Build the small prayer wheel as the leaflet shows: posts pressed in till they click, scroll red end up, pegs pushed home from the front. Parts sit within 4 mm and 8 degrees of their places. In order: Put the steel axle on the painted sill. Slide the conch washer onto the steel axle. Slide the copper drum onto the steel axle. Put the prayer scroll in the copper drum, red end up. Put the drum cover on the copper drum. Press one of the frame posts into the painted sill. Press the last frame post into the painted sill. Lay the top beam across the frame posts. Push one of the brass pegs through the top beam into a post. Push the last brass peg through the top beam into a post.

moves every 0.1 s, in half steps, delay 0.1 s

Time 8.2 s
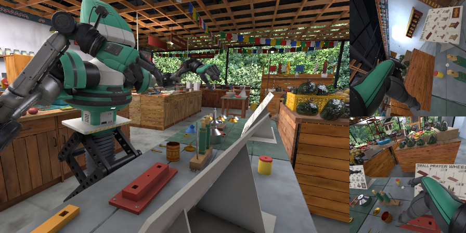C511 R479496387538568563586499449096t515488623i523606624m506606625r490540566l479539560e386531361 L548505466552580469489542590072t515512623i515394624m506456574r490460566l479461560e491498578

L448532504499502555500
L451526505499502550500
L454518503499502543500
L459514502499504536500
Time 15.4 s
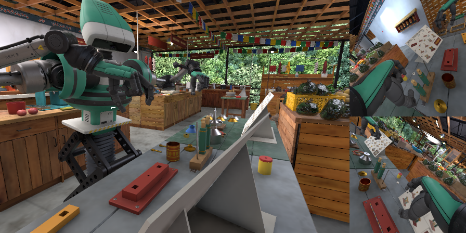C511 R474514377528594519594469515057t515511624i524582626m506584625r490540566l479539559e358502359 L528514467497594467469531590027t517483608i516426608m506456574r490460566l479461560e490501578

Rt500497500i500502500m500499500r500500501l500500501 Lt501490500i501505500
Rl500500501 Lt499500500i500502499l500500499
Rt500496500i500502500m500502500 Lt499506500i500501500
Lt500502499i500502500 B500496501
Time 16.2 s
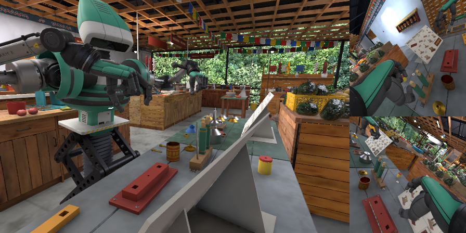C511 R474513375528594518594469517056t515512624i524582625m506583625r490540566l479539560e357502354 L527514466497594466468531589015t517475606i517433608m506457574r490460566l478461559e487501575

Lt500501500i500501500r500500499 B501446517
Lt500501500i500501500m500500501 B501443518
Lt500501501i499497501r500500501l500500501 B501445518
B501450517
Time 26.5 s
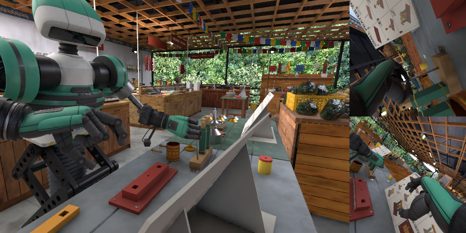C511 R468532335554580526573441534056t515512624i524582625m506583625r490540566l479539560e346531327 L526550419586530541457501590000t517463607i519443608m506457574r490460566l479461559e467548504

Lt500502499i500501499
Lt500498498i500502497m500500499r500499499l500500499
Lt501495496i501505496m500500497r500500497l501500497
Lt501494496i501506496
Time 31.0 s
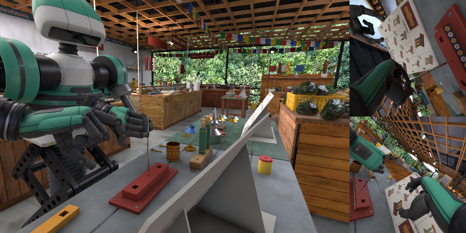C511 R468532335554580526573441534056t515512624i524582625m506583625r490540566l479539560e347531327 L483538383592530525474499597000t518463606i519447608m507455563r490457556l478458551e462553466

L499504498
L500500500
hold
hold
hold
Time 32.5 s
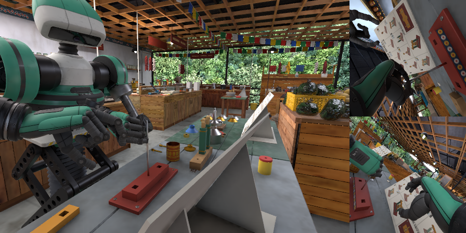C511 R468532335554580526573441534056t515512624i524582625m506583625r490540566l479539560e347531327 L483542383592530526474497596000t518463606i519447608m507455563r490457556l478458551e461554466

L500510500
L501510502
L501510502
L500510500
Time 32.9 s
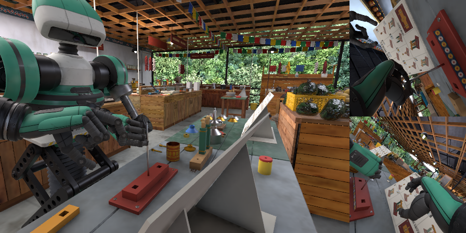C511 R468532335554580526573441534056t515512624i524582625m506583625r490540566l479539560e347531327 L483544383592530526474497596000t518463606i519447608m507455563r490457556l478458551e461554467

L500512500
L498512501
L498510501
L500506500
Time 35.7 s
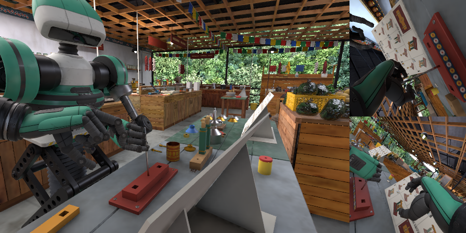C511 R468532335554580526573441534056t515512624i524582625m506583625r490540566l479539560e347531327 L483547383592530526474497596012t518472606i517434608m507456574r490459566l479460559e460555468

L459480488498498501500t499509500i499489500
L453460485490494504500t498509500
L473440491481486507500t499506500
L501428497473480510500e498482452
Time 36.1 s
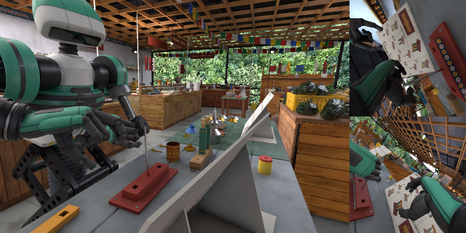C511 R468532335554580526573441534056t515512624i524582625m506583625r490540566l479539560e347531327 L476542381591532527471501596026t516481606i516424608m507456574r490460566l478461560e457555463

L518424503469476510500e522468453
L525430506467476511500e540456458
L529438508467476511500e545454467
L533450507469476510500e543456478
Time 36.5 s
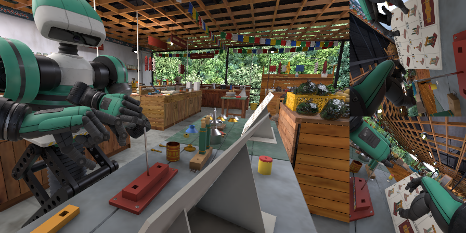C511 R468532335553580526573441534056t515512624i524582625m506583625r490540566l479539560e347531327 L479528382583546532456518588028t516482606i516423608m507456574r490460566l478461560e460550454

L537464510470478512500e527470487
L542480511470478512500e514486500
L546494513467478511500e508498509
L552508514469476510500e504506517
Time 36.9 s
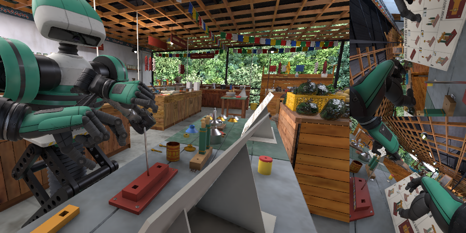C511 R468532335554580526573441534056t515512624i524582625m506583625r490540566l479539560e347531327 L486522384573559533441531574028t516482606i516423608m507456574r490460566l478461560e466543451

L555522515469476510500e498516523
L558532517469478510500
L561538518469478510500
L561540518469478510500
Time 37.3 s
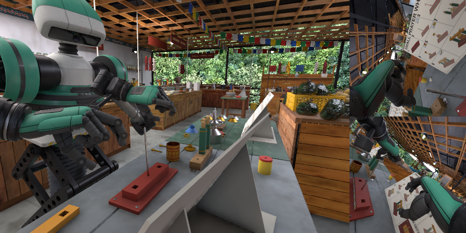C511 R468532335554580526573441534056t515512624i524582625m506583625r490540566l479539560e346531327 L497528387563572530428541556028t516483606i516423608m507456574r490460566l478461560e466546455

L558540517469476510500
L559540519469478510500e498512527
L559538519469478510500e503508527
L561538521469478510500e498510523
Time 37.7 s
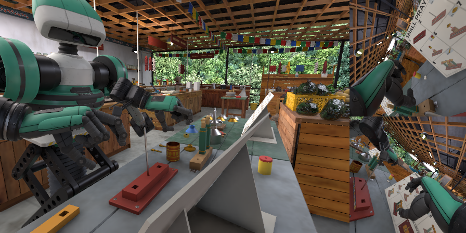C511 R468532335554580526573441534056t515512624i524582625m506583625r490540566l479539560e346531327 L509536390553582522417545534028t516483606i516423608m507456574r490460566l478461560e464550461

L559538519467476511500e489514516
L558540517467478511500
L558540517469478510500
L559540519469478510500
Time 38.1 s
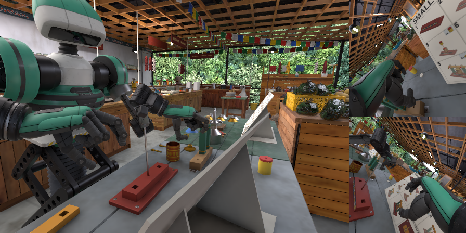C511 R468532335554580526573441534056t515512624i524582625m506583625r490540566l479539560e347531327 L521544393543590510410542510028t516483606i516423608m507456574r490460566l478461560e463552464

L561540521469476510500e498506511
L561540521469476510500e512498519
L561540521469478510500e527490528
L559538519469478510500e532484532
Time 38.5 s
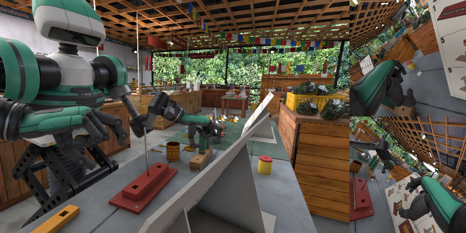C511 R468532335554580526573441534056t515512624i524582625m506583625r490540566l479539560e347531327 L533553397536593497407535487028t516483606i516423608m507456574r490460566l478461560e463553467

L558540520469478510500e534482531
L558540520467476511500e530482528
L559540522467476511500e520488520
L559540522467478511500
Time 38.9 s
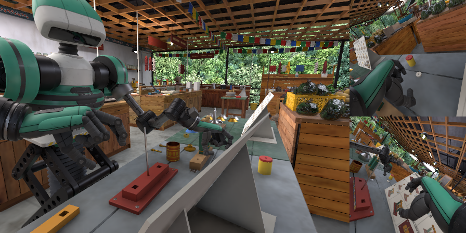C511 R468532335554580526573441534056t515512624i524582625m506583625r490540566l479539560e347531327 L544561400530593481409523465028t516483606i516423608m507456574r490460566l478461560e469550473

L558540520469478510500
L554540518469478510500e502498499
L551536517472480508500e512490504
L538526516480484506500e513488509
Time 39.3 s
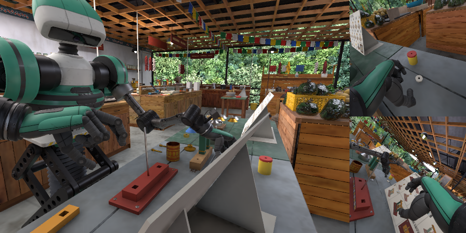C511 R468532335554580526573441534056t515512624i524582625m506583625r490540566l479539560e347531327 L555569403527590465414506449028t516483606i516423608m507456574r490460566l478461560e470549473

L519512507490492504500e508494505
hold
hold
hold
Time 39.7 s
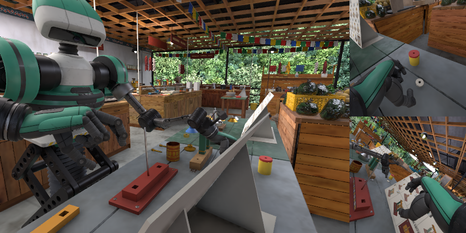C511 R468532335553580526573441534056t515512624i524582625m506583625r490540566l479539560e347531327 L559572404527588461417501444028t516483606i516423608m507456574r490460566l478461560e472547474

hold
hold
L510516489
L521532477497502499500e511486484
L526540470e519476478
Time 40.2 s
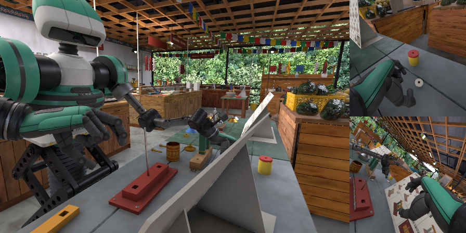C511 R468532335554580526573441534056t515512624i524582625m506583625r490540566l479539560e347531326 L560574403527588461417501444028t516483606i516423608m507456574r490460566l478461560e472547473

L525536472e517476475
L519530474500500500500e511484472
L512522481e506490475
L505512490
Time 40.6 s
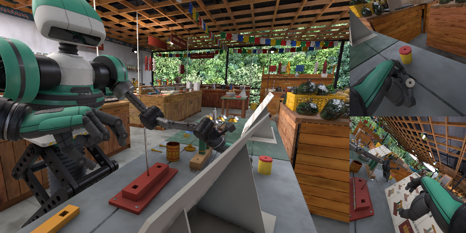C511 R468532335553581526573441534056t515512624i524582625m506583625r490540566l479539560e346531327 L565581398527588460417501445028t516483606i516423608m507456574r490460566l478461560e475543468

L502502496
hold
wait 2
L500502500
L501506502
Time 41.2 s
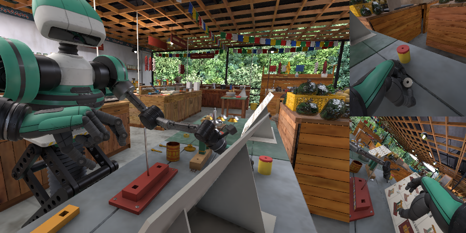C511 R468532335553580526573441534056t515512624i524582625m506583625r490540566l479539560e347531327 L565582397527588460417501445028t516483606i516423608m507456574r490460566l478461560e475542467

L500508500
L500510500
L500500500
hold
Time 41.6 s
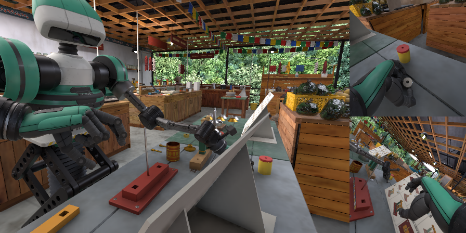C511 R468531335554580526573441534056t515512624i524582625m506583625r490540566l479539560e347531327 L566582397527588460417501445028t516482606i516424608m507456574r490460566l478461560e475542466

hold
Li499500499
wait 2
Lt500496500i500504500
Lt500495500
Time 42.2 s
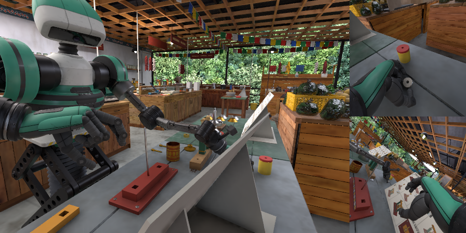C511 R468532335554580526573441534056t515512624i524582625m506583625r490540566l479539560e347531327 L566582397527588460417501445028t516482606i516424607m507456574r490460566l478461560e475542466

Li500504501
Li500504501
Lt500498500i500505500
Li501505500
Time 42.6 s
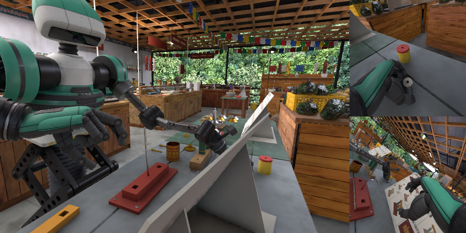C511 R468532335554580526573441534056t515512624i524582625m506583625r490540566l479539560e347531327 L566582397527588460417501445020t516478606i517429608m507456574r490460566l478461560e475542466

Lt501497500i501505500
Lt501497500i501505500
Lt500496500i500505500
Lt500496500i500505500
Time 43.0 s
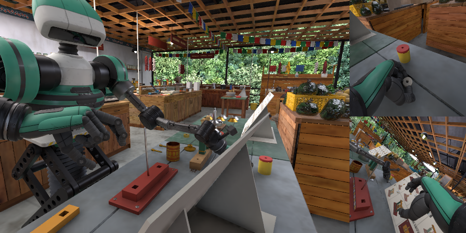C511 R468532335554580526573441534056t515512624i524582625m506583625r490540566l479539560e347531327 L566582397527588460417501445014t517475606i518435608m507456574r490460566l478461560e475542466

Lt500500499i500502499
L500502500t500498498i501504497m500500497r500500497l501499498
Lt500497498
Lt500495499i501505498m500500497r500500497l501499497
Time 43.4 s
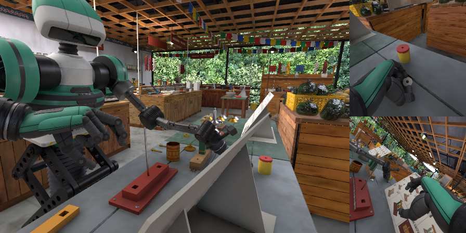C511 R468532335554580526573441534056t515512624i524582625m506583625r490540566l479539560e347531327 L566583397527588460417501445013t517474606i518437607m507456572r490459565l479461558e475542466

L498502501m500500497r500500497
Lm500500497r500500497l500500498
Lm500500497r500500497l500500498
hold
Lm500500497r500499497l500499498
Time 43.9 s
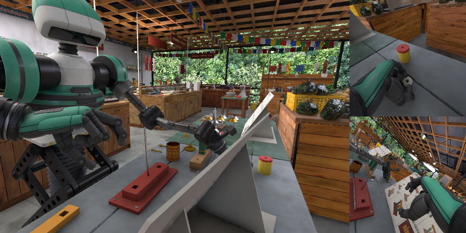C511 R468532335554580526573441534056t515512624i524582625m506583625r490540566l479539560e347531327 L565582397527588460417501445012t518472606i518436608m507456568r490460560l479460555e475542466

hold
Lm500500497r500499497l500499498
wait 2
L500488500m500499498r499499499l500499499
L498474501
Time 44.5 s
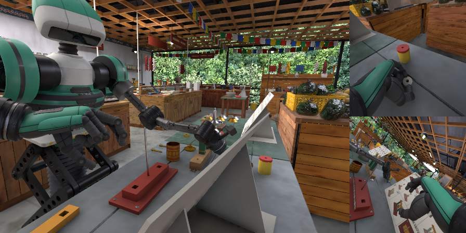C511 R468532335554580526573441534056t515512624i524582625m506583625r490540566l479539560e347531327 L565582397527588460417501445012t518472607i518436608m507456564r490458557l478459552e475542467

L489454498500506500500
L475446497500512500500
L451444493500524500500
L433446491500532500500
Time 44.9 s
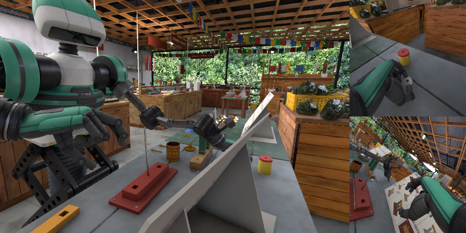C511 R468532335553580526573441534056t515512624i524582625m506583625r490540566l479539560e347531327 L563575396525588459415501448012t518472607i518436608m507455562r490458556l478458551e475543469

L421448491500538500500
L420448489500540500500e495512553
L419448488500540500500e499504548
L419450488501540502500
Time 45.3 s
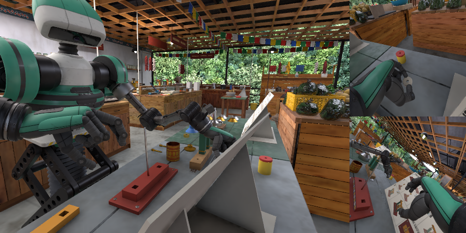C511 R468532335554580526573441534056t515512624i524582625m506583625r490540566l479539560e347531327 L548565394516588455405501469012t518472607i518436608m507455562r490458556l478458551e473547479

L417448489501540502500
L419448488501542502500
L419448488501542502500
L419448488501540502500
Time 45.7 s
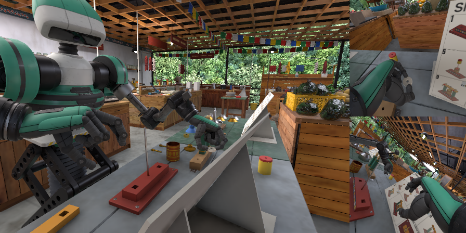C511 R468532335554580526573441534056t515512624i524582625m506583625r490540566l479539560e347531327 L531554392503588453400502496012t518472607i518436608m507455562r490458556l478458551e473547485

L419448488500540500500
L419448488500540500500
L420448487501540502500
L419448485501540502500
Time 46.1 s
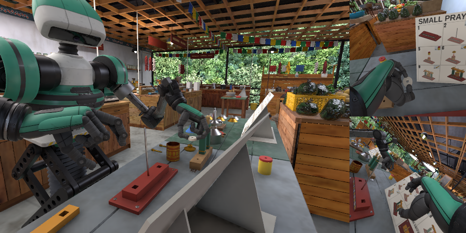C511 R468532335554580526573441534056t515512624i524582625m506583625r490540566l479539560e347531327 L515544389491588454403502523012t518472607i518436608m507455562r490458556l478458551e473546488

L419446485501540502500e517484489
L420448487501540502500e518484487
L431456489501534502500e514486484
L446464489498526501500e510490482
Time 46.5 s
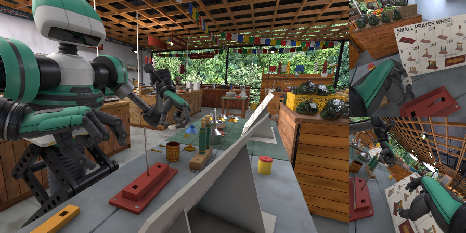C511 R468532335554580526573441534056t515512624i524582625m506583625r490540566l479539560e347531327 L498534387479589459412501548012t518472607i518436608m507455562r490458556l478458551e476543486

L468478494498516501500
hold
hold
hold
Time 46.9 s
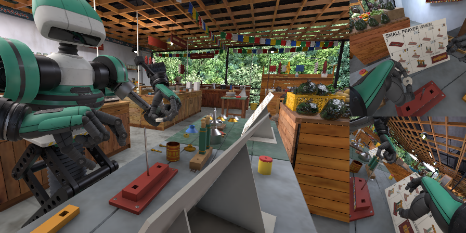C511 R468532335554580526573441534056t515512624i524582625m506583625r490540566l479539560e347531327 L490529385474589462419501559012t518472607i518436608m507455562r490458556l478458551e477542484

hold
L479502490502500499500
L458504482503500498500
L445504476504500495500
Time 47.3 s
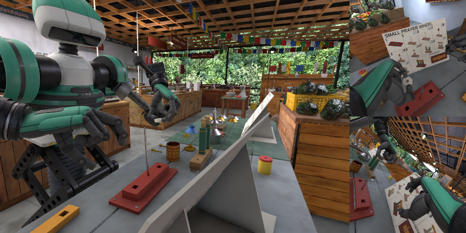C511 R468532335553581526573441534056t515512624i524582625m506583625r490540566l479539560e347531326 L488530384474589462419501559012t518472607i518436608m507455562r490458556l478458551e477542483

L448504478504500495500
L465512486
L482516495502500499500
L496514500
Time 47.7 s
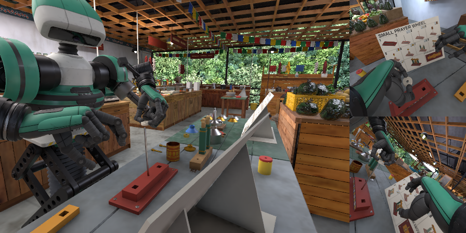C511 R468532335554580526573441534056t515512624i524582625m506583625r490540566l479539560e347531326 L480532381476590464419502559012t518472607i518436608m507455562r490458556l478458551e477543479

L500504500
hold
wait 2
L500502500
L500506500
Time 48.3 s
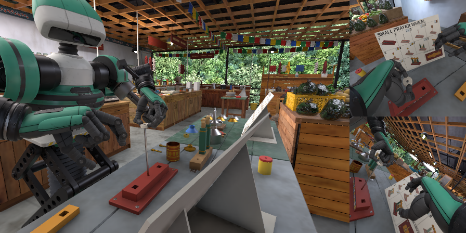C511 R468532335554580526573441534056t515512624i524582625m506583625r490540566l479539560e347531327 L479533381476590465419502559012t518472607i518436608m507455562r490458556l478458551e476544479

L500510500
L498512501
L500498500
L500494500
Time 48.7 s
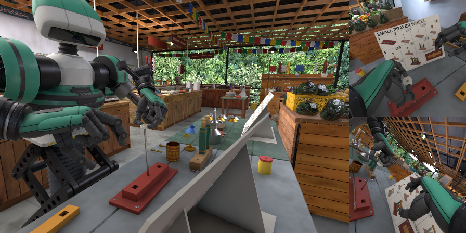C511 R468532335554580526573441534056t515512624i524582625m506583625r490540566l479539560e347531327 L479534381476590464419502559012t518472606i518436608m507455562r490458556l478458551e476544480

hold
hold
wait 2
L501502502t499500499i501504499m500500502r500500501l501501500
L501506502499500498500m500501503r500500502l501501501
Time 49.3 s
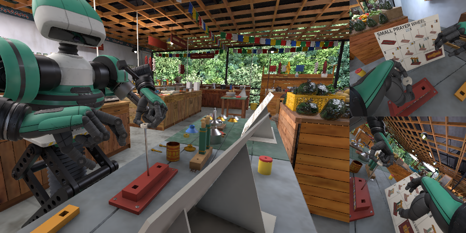C511 R468532335554580526573441534056t515512624i524582625m506583625r490540566l479539560e347531327 L479533381476590465419502559012t518472607i518436608m507455562r490458556l478458551e476544479

L499508503m500501504r500500503l501501502
L498508501m500501503
L500508500
L500510500m500500502r500501501l500501501
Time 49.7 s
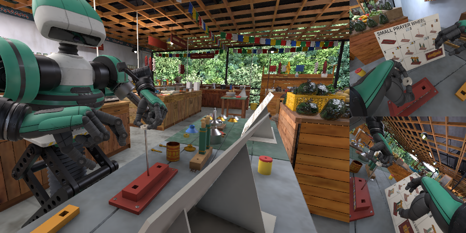C511 R468532335554580526573441534056t515512624i524582625m506583625r490540566l479539560e347531327 L479535381477590464419503559012t517473606i518436608m507456566r490458559l479459553e475544480

L501508502
hold
hold
hold
